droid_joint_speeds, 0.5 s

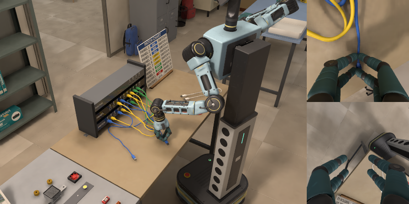R joints 32 120 -60 134 93 -56 -123, 268 -423 229, 0 0 -100, -81 59 0, 44, tips 19 -30 131, 19 30 131, -19 30 131, -19 -30 131. L joints -47 -1 40 120 28 -91 36, 90 402 21, -14 -11 -98, -31 -94 15, 0, tips 18 6 130, 19 -7 130, -19 -9 130, -19 1 127. Torso joints 825. Base. Camera -889 1259 1219, 63 -50 -59, -62 -78 0

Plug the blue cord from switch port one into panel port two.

[0.00, 0.00, 0.00, 0.00, 0.00, 0.00, 0.00, 0.60, 0.000, 0.000, 0.000, 0.000, 0.000, 0.000, 0.000, 0.000, 0.000, 0.000, 0.000, 0.000, 0.11, 0.04, -0.32, 0.00, -0.64, -0.21, 0.29, 1.00, 0.000, -0.002, -0.001, 0.000, 0.000, 0.000, 0.000, 0.000, 0.000, 0.000, 0.023, 0.012, 0.000, 0.000, 0.000, 0.000]
